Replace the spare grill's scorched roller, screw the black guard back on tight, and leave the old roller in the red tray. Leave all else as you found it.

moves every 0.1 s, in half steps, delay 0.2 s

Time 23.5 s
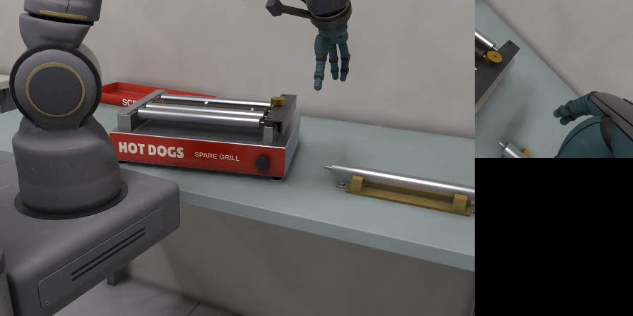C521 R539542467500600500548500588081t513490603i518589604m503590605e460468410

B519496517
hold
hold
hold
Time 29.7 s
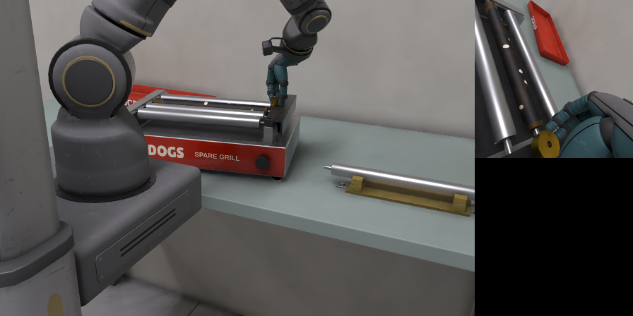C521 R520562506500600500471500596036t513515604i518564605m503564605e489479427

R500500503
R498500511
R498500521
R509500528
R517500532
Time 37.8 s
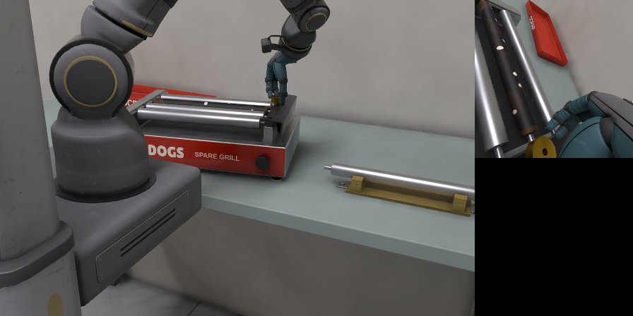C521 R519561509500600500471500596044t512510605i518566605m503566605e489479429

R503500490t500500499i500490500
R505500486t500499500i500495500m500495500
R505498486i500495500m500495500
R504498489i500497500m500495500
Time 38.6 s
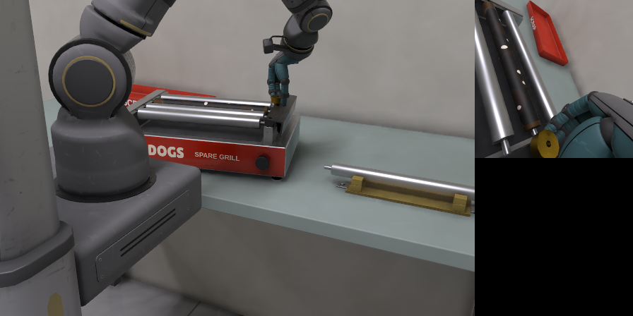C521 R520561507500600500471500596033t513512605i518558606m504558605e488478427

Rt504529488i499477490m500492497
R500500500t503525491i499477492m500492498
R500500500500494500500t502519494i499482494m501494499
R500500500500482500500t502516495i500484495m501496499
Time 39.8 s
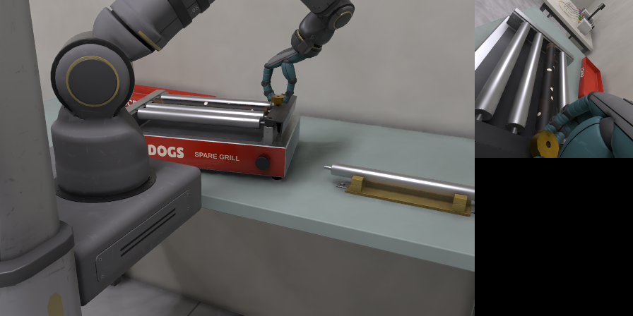C521 R520561507500600500418499557023t512520604i518556605m503555605e499490433

R503474498t501510498m500497499
R502464496t501509498
R508464487t501508499i499490497
R513474468t501507498i500491497m500499499
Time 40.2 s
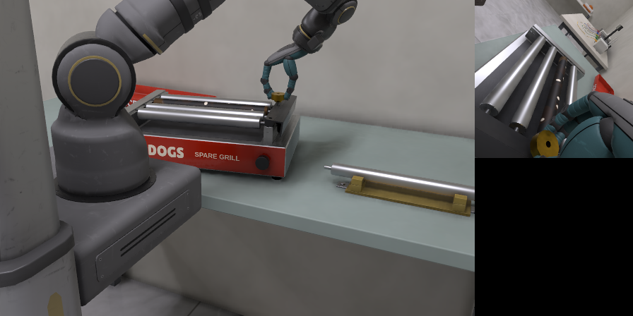C521 R520559506500600500411500545022t512521604i518556606m503555605e500493437

R524488442t501506499i500493498
R535496413t502506499m500501500
R542500396498502501500t502508498i499493498m501500500
R546500385t502510498i499492498m500498500
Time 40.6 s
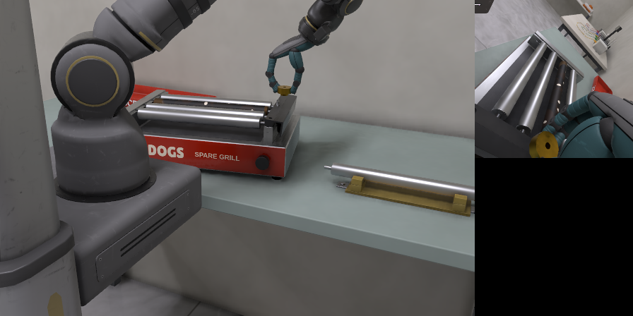C521 R523555500500600500411500546023t512519604i518554605m503554604e499490433

R545506383t502511498
R543518385500502500500t501513497i499489497m500496499
R538540394t501512498
R528568408t501511498
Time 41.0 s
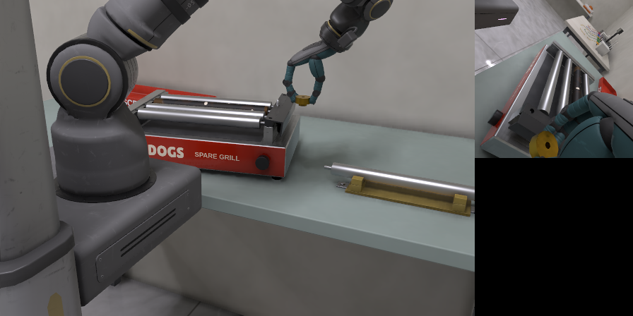C521 R531555480500600500411500546022t513519604i518555606m503553605e499487424

R517592427t501509499i500491498m500498500
R510608440t501508499i500492498m500499500
R506610448t501507499i500494498m500500501
R505606454t501505499i500495499
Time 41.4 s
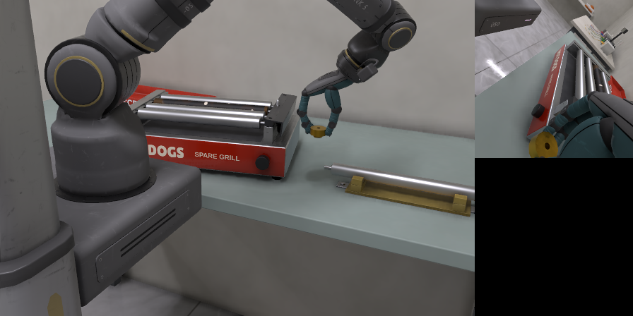C521 R536568465500600500412500547022t513518604i518554606m503552605e500488416

R504588462t501504499
R502564473t501503499i500496499m500500499
R501538484t500503500
Rt500502500
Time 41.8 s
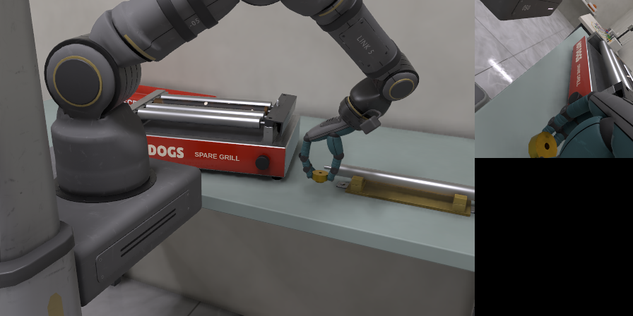C521 R537585457500600500412500547023t513518604i518554606m503553606e505495413

Rt500503500
Rt501505499
Rt501506499
Ri499496499
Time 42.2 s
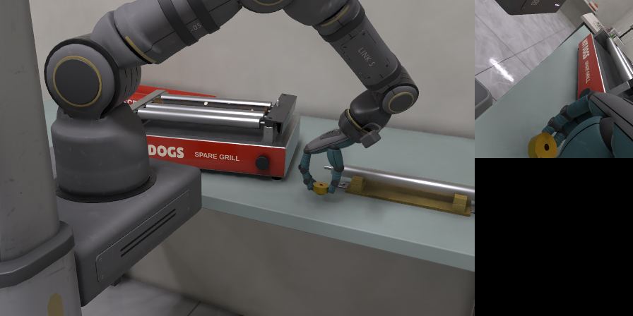C521 R537589455500600500412500547024t513517605i518554606m503553604e507497413

Rt501506499
Rt501507499i499495499m500499500
R501498502
hold
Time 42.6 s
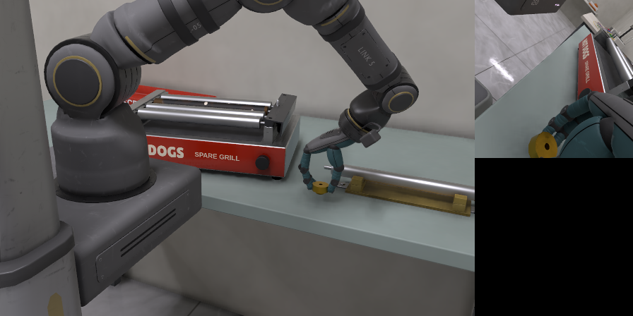C521 R537589455500600500412500547023t513518604i518554606m503553604e507497413

Rt501505499
Rt500504499m500500501
Rt500503500i500496499
Rt500503500
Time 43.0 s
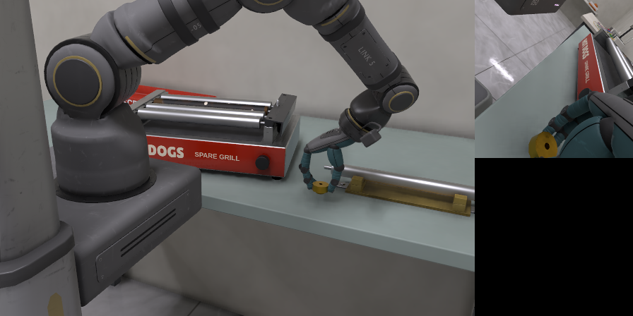C521 R537589455500600500412500547023t513518604i518554606m503553605e507497413

R500500500t500502500
R498510501i500497499
R498518501m500501499
R498524501
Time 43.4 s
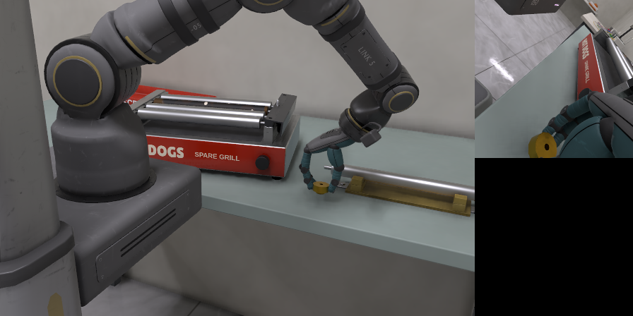C521 R537589455500600500412500547024t513517605i518554606m503553606e507497413

R500520503t500502500i500498500
R501514502500502500500t500501500i500499500m500500501
R500506500500504500500t500499500i500501500
Rt500499500m500501501
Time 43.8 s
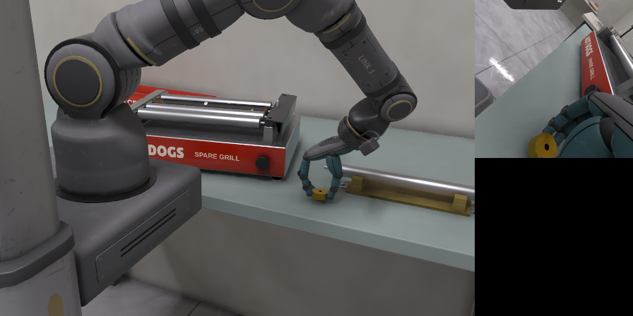C521 R537592455500600500412500547025t513517605i518554606m503554605e508499413

Rt500498500i500502500m500502500
Rt500497500i500503500m500503500
Rt500494500i500507500m500507500
Rt500493500i500511500m500511500
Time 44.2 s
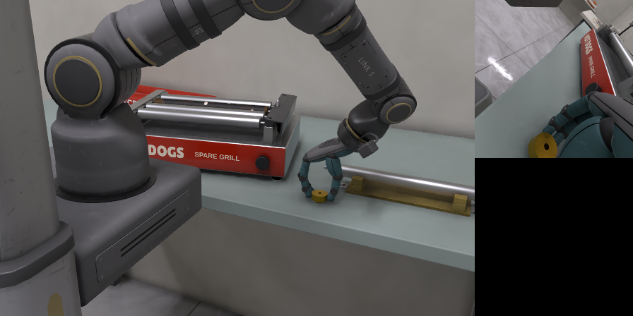C521 R537593455500600500413500549028t512515605i518556606m503555606e508499413

Rt500497499i500509499
Rt500501499i500505499
R501492502
R501482502t500502500
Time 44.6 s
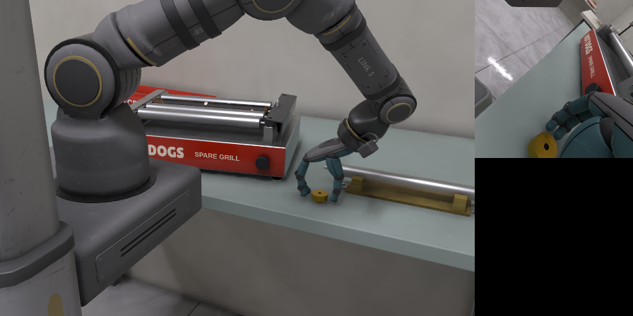C521 R537593455500600500413500549043t512510605i518566606m503565606e508499413

R501462502
R498440501
R498416501
R500396500
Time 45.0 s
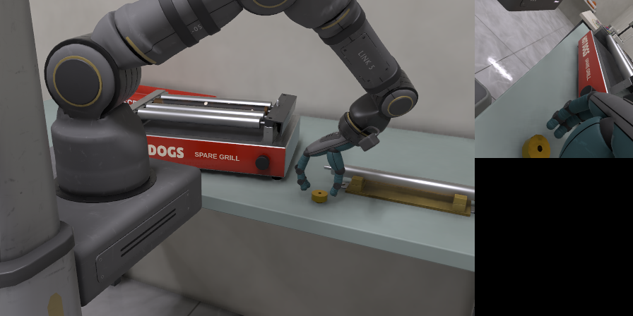C521 R537589455500600500413500549042t513512604i518567605m503566606e507497413

R500384503
R499380508
R492392526500496503500t500497500i500503500m500503499
R486412548501492504500
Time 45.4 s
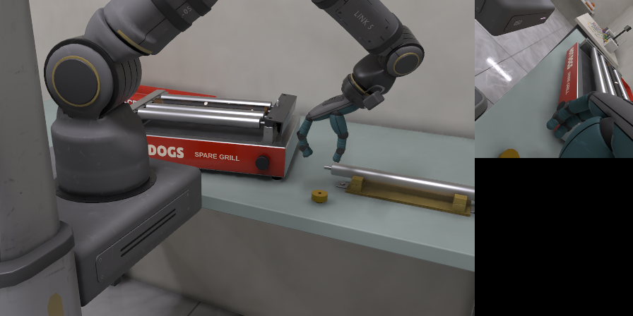C521 R537571456500600500413500549042t513512604i518567605m503566606e501489412

R479442576503488508500t500497500m500503500
R476468598504484509500
R472488612504482509500
R469498619504480509500
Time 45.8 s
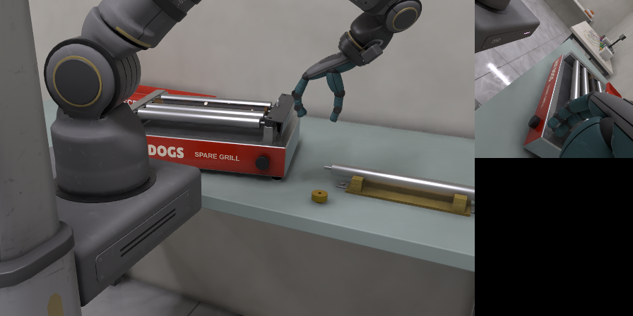C521 R534556464498600501410497544047t512510604i518569605m503569605e497485415

R468502620504480509500
R469502621504480509500
R470502616503482508500
R471504607503484508500
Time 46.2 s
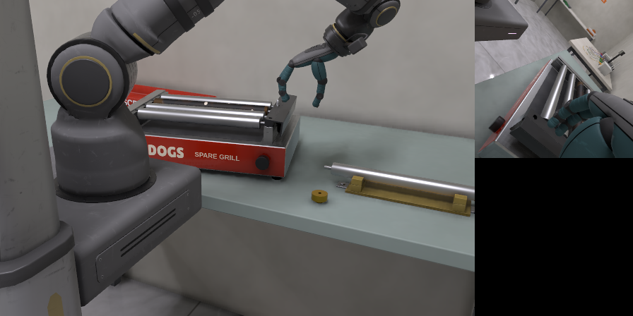C521 R528556485492600503406491533048t512509604i518569605m503570606e502491425

R477502585502488506500
R483502560504490505500
R491500534
R496500515
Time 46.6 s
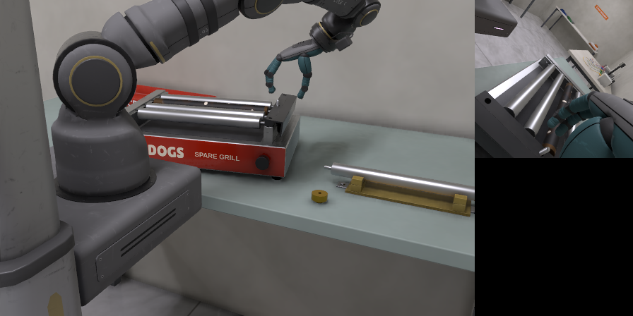C521 R523556503487599503404487524048t512509604i518569605m503570606e504501439

hold
hold
hold
hold
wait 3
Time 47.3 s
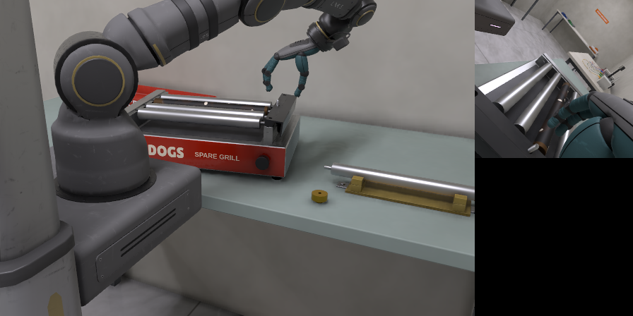C521 R523556506486599504404486522048t512509604i518569605m503570606e504504443

R502508499
R502518499
R500532500
R500542500
R499540498
R500532500499500498500
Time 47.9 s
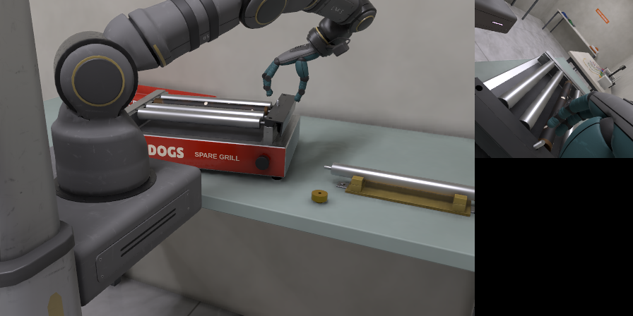C521 R523560506486599504404486522048t512509604i518569605m503570606e505505443

R500520500
R500512500t500504500i500497500m500497500
R500508500t500506500i500491500m500491500
Ri500495500m500495500
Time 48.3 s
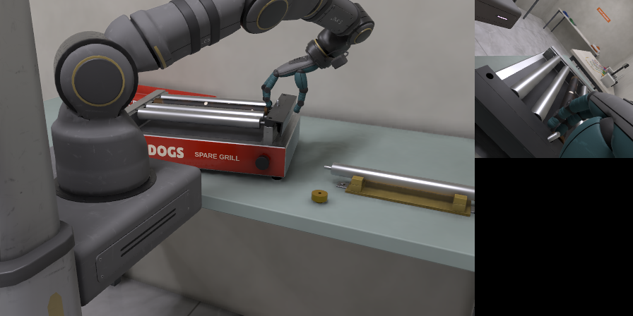C521 R523565505487599503403486522048t512509604i518569605m503570606e505507443

R500504500t500505500i500495500m500494500
Rt500504500i499500500m500499499
R500500500
Rt500499500i500499500m500499500
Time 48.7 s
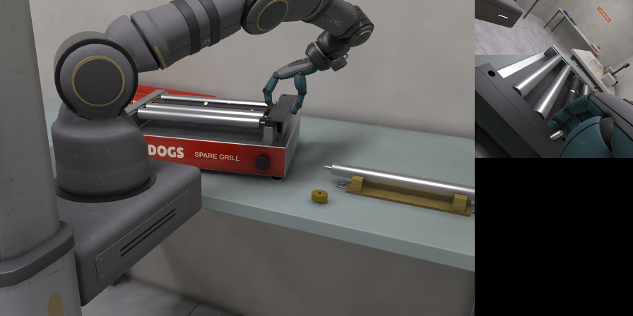C521 R523566505487599503403486522036t513515604i518563605m503563606e506507443

Rt501514497i500489498m500493499
R500498500t503530490i500479494m501488496
R500488500t505539483i499473491m501484495
R500474500t504536485i499476492m501486495
R500460500t504534487i499477493m500486496
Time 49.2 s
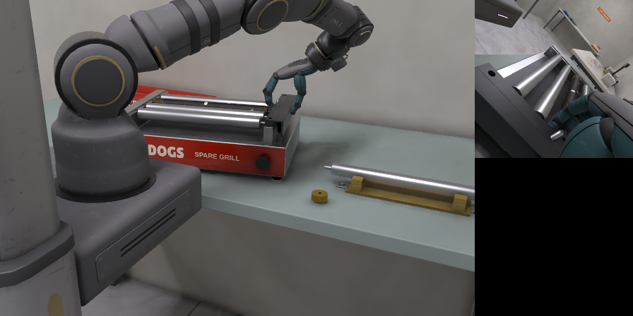C521 R523566505487599503403486522032t513518604i518561605m503562605e506507443

R500450500t503530489i499480494m500488496
R500440500t502525492i499483496m500490498
R494436502t501519495i499488497m500493498
R476450508499500498500t501514497i500491498m500494499
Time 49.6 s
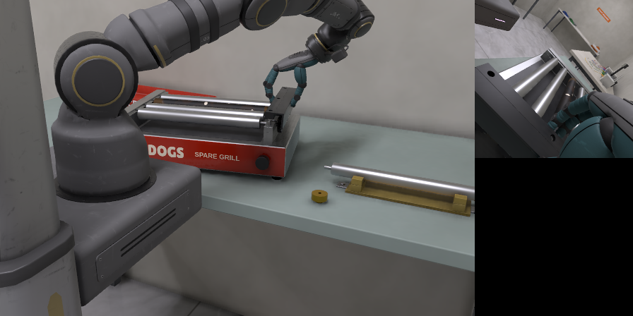C521 R523561505487599503403487522031t513518604i518561605m504561605e505505443

R454468515499500496500t501510498i500494499m500496499
R421486525498500491500t500508498i500496499
R396494531497500490500m500497499
R377500536498500487500t500512498i500493499m500496499
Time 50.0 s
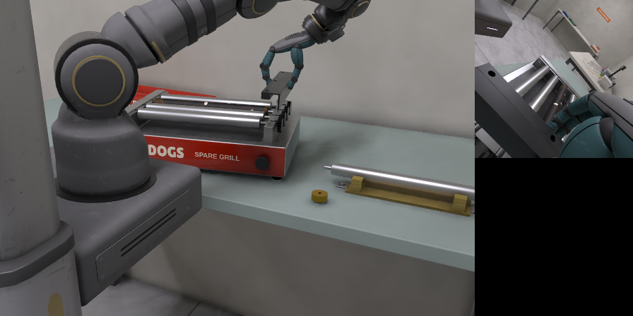C521 R519552507488599503403488522032t513517605i518561605m503561606e502500442

R369502539496500485500t501518496i500490498m500494498
R367502540496500485500t502524494i500486497m500491498e454454505
R369502542496500485500
R369500542498500487500i499485496
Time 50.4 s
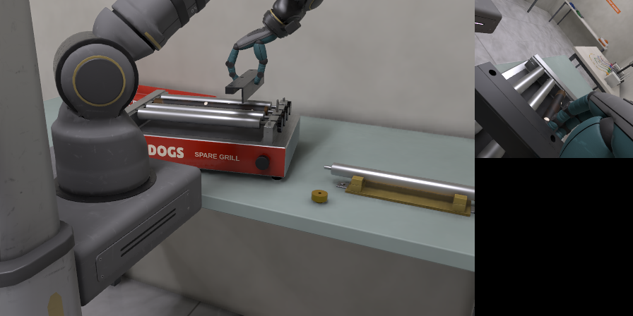C521 R500552512496600501403496522032t512517604i518561605m503562606e495489441

R369500542498500484500t501521494i499486497
R370500540498500484500t501519495i499488497m501492497
R369502539496500485500t501517496i500489498m501493498
R369502539498500487500t501515497i500490498
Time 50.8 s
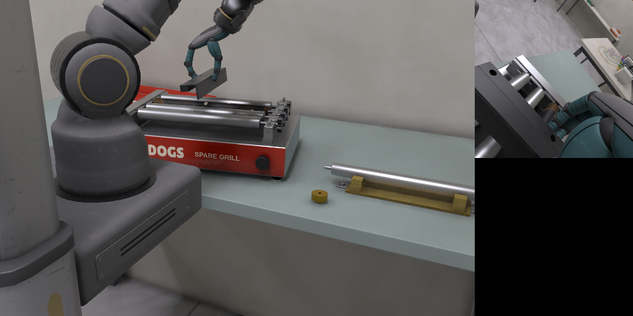C521 R477553520505600499403505522031t513517604i518561605m503561606e486483444

R369502542498500487500t501514497i500491498m500494498
R369500542498500487500t501513497i500492498
R370502540498500487500
R370504540499500486500
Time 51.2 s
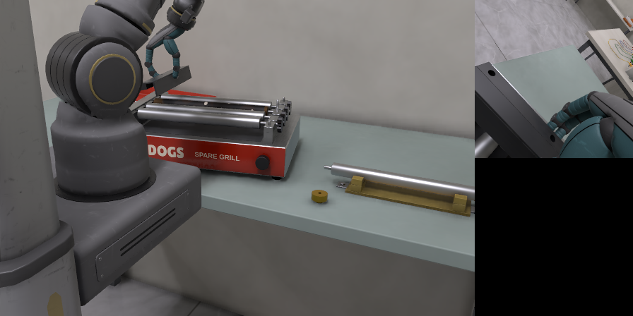C521 R454554527514599497404515522032t513517605i518561605m504561606e477481450

R376510538499500486500t501515496i499491498
R390530533498500487500t501518496i499490498m500493498
R414554525498500491500t501519495i499489498
R445586517500500493500t501520495i500488497
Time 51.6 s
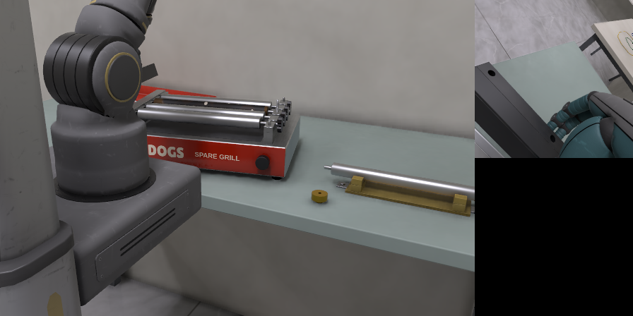C521 R432555534523597495405523522032t513517604i518561605m503561606e466484460

R473608508500500497500
R492620503
R500614500t501519495
R502588499
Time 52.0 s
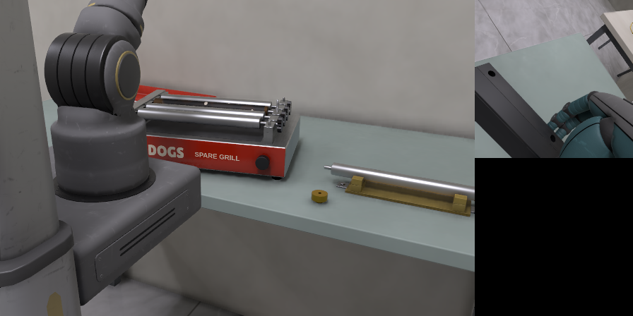C521 R419568537528596494407529521031t512517604i518561605m503561606e459492468

R500560497t501518496i499489498
R502530499
Ri499490498
Rt501517496
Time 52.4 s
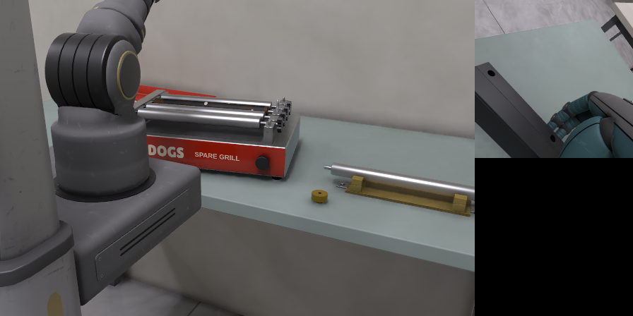C521 R419585537528596494407529521031t512517604i518561605m503561606e460499473

Rt501516496m501494498
Rt501516497i500491498
Rt501515497
hold
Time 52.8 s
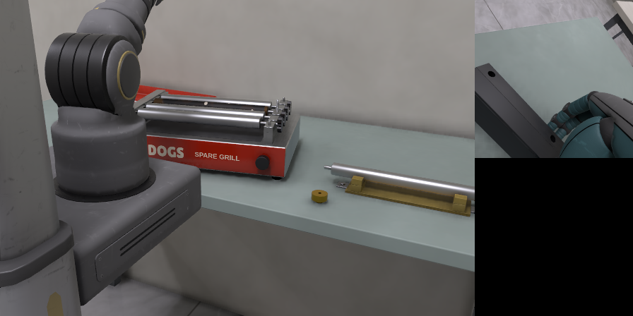C521 R419587537528596494407528521032t512517604i518561605m503561606e460500473

R502496499
hold
R503496498
hold
hold
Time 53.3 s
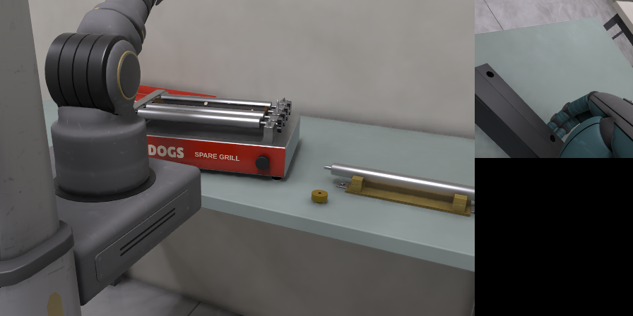C521 R419587537528596494407528521032t512517604i518561605m504561605e460499473

hold
R500508500500502497500
R498520501501502494500
R498526501
R498526501500502497500t501512498i500493499m500495499
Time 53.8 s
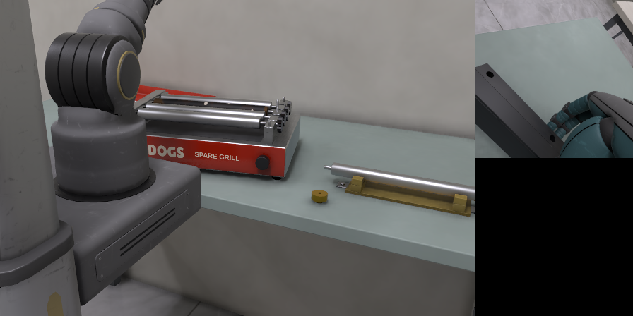C521 R419587537528596494407529522032t512517604i518561605m504561605e460499473

Rt500504500i500498500m500498500
R502506499502504499500t500499500i500501500m500501500
Rt500499500i500501500m500501500
Rt500498500i500502500m500502500
